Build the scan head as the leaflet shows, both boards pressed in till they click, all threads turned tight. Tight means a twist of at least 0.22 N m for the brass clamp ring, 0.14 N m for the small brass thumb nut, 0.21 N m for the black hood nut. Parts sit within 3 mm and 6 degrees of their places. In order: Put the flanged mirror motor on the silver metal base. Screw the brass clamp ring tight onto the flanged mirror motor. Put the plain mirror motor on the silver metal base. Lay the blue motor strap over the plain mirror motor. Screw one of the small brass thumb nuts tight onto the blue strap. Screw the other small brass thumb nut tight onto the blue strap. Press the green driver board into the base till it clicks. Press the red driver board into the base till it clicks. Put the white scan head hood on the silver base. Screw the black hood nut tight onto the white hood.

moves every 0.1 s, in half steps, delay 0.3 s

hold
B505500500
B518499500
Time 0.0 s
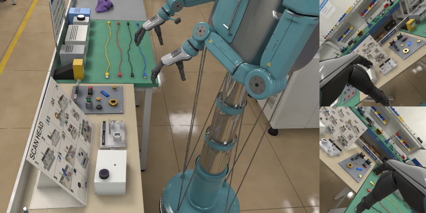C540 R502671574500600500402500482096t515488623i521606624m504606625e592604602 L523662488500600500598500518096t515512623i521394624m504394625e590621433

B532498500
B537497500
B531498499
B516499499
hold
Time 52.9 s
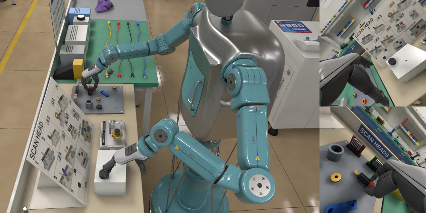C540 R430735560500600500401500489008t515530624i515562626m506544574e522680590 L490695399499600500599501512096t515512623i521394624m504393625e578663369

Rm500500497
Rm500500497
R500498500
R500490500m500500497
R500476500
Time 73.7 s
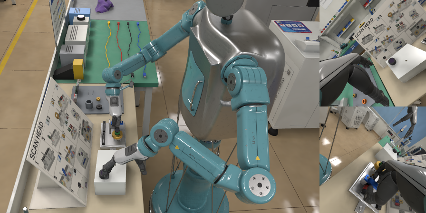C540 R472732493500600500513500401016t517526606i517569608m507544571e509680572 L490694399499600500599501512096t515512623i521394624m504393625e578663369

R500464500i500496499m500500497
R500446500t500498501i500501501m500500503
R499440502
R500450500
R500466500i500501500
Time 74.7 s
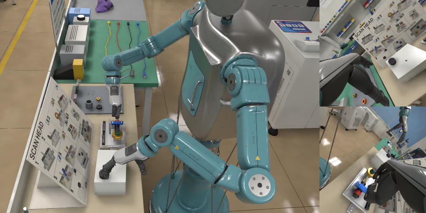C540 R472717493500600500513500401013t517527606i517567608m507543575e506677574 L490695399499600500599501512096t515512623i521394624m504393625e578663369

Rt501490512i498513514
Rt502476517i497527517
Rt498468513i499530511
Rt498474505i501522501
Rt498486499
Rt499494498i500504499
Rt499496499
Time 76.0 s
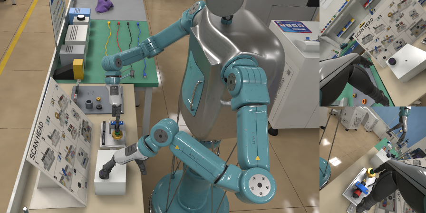C540 R472717493500600500513500401072t515487623i515606624m507543575e506677574 L490695399499600500599501512096t515512623i521394624m504393625e578663369

R492470514500502500500t500511500i500486501
R481462531500506500500t500509499i500488500
R465472554500512500500t500510500i500488500
R454488572500516500500t500512500i500488500
R446498584501518498500t500512500i500488500
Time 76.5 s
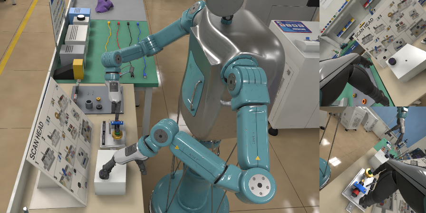C540 R470711496500600500511500401048t515504625i515589625m507543575e505675577 L490695399499600500599501512096t515512623i521394624m504393625e578663369

R445500586501518498500t500510500i500489500
R445502586500518500500t500508500i500495500
R445502586500520500500t500498500
R445502586502520501500t500503499i500493499m500500498
R446504584502518501500t500503500i500498500m499500500
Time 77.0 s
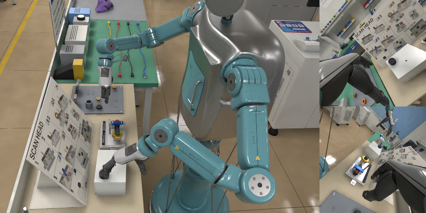C540 R457710517500600500496500400023t515520625i515573626m507543575e507670588 L490695399499600500599501512096t515512623i521394624m504393625e578663369

R453520577500518500500t500503500i500498500
R460538567500516500500t499500500i500502500m500500501
R473552544502510501500t500501500
R484558523t500501500
R493550508
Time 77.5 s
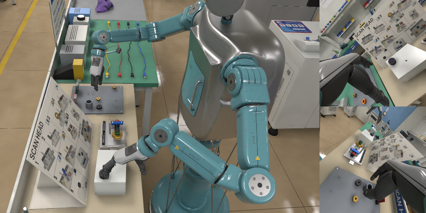C540 R443714538500600500479500402020t515522624i516570625m506543574e509667594 L490695399499600500599501512096t515512623i521394624m504393625e578663369

R498534503
R500518500
hold
hold
hold
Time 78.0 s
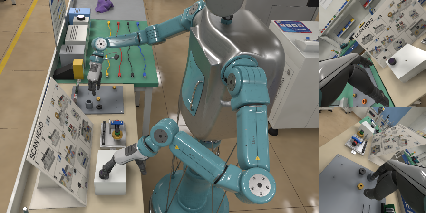C540 R441725542500600500477500403019t515523624i515571625m506543574e509670591 L490694399499600500599501512096t515512623i521394624m504393625e578663369

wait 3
R504508500
R509520501
R513534498
R511544497
R508540498
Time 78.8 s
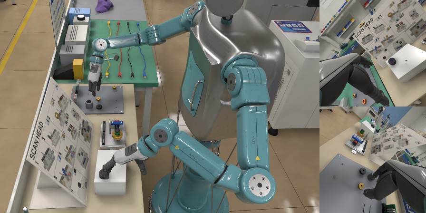C540 R442726542500600501477500403019t515523624i515571625m506543574e510670591 L490695399499600500599501512096t515512623i521394624m504393625e578663369

R503528499
R500514500
hold
hold
hold
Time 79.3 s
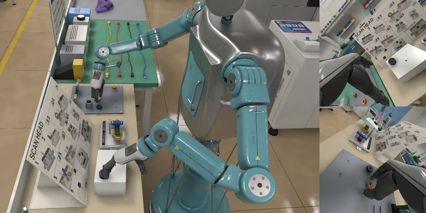C540 R444735541500600500477500403019t515523624i515571625m506543574e511673589 L490695399499600500599501512096t515512623i521394624m504393625e578663369

Rt500505500i500496500
hold
Rt500505500i500496500
Rt500504500i500496500
Rt500504500i500496500
Rt500504500i500496500
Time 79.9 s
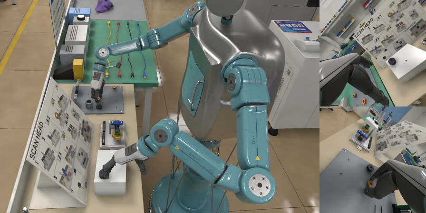C540 R444735541500600500477500403013t515527624i516567625m506543574e511673589 L490695399499600500599501512096t515512623i521394624m504393625e578663369

Rt500504500i500496500
Rt499500500i499500500
Rt500503499i500497499m500500499
Rt500508498i501493498m500500497
hold
Ri501492498m500500497
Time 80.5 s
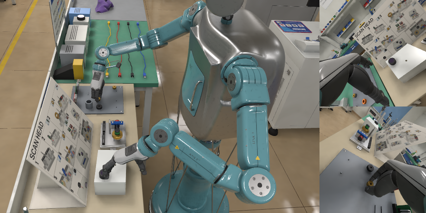C540 R444735541500600500477500403008t515531625i515564626m506543574e511673589 L490695399499600500599501512096t515512623i521394624m504393625e578663369

Rt501507498m500500497
Rm500500497
Rm500500497
R500496500
R500486500m500500497
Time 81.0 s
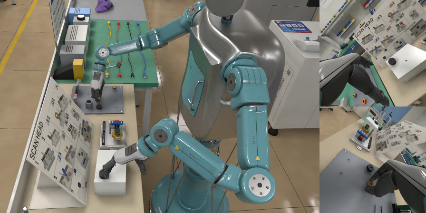C540 R444735541500600500477500403006t515532624i515562625m507544570e511673589 L490695399499600500599501512096t515512623i521394624m504393625e578663369

R501470498
R503452495m500500497
R511444478498506499500
R520446456498518499500m500501498
R532462435500526500500
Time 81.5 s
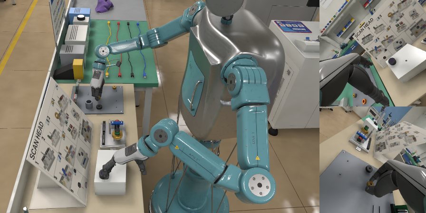C540 R444731541500600500477500403006t515532624i515562625m507544566e511672591 L490695399499600500599501512096t515512623i521394624m504393625e578663369

R541482422500532500500
R544496412498534499500
R544500408498534499500
R544500408498534499500
R545498410500536500500
